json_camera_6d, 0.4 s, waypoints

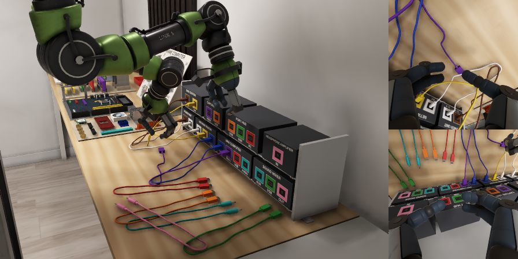R 82 -48 938, 6 78 63, -45 -54 71, 27, tips 0 -22 129, 12 22 131, -12 22 131. L -120 22 1182, 5 92 40, -88 -15 46, 29, tips 0 24 130, 12 -22 131, -12 -23 131. Base. Camera 1305, 0 -93 -36
{"right": {"position": [0.082, -0.048, 0.938], "rotation": [-0.892, 0.327, -0.314, -0.448, -0.537, 0.714], "gripper": 0.027, "thumb": [0.000, -0.022, 0.129], "index": [0.012, 0.022, 0.131], "middle": [-0.012, 0.022, 0.131]}, "left": {"position": [-0.120, 0.022, 1.182], "rotation": [-0.478, 0.370, -0.797, -0.877, -0.151, 0.456], "gripper": 0.029, "thumb": [0.000, 0.024, 0.130], "index": [0.012, -0.022, 0.131], "middle": [-0.012, -0.023, 0.131]}, "base": [0.000, 0.000, 0.000]}

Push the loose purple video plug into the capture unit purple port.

{"right": {"position": [0.082, -0.049, 0.938], "rotation": [-0.892, 0.327, -0.314, -0.448, -0.537, 0.714], "gripper": 0.028, "thumb": [0.000, -0.022, 0.129], "index": [0.012, 0.022, 0.131], "middle": [-0.012, 0.023, 0.131]}, "left": {"position": [-0.167, 0.021, 1.216], "rotation": [-0.136, 0.412, -0.901, -0.988, 0.008, 0.152], "gripper": 0.029, "thumb": [0.000, 0.023, 0.129], "index": [0.012, -0.022, 0.131], "middle": [-0.012, -0.023, 0.131]}, "base": [0.000, 0.000, 0.000]}
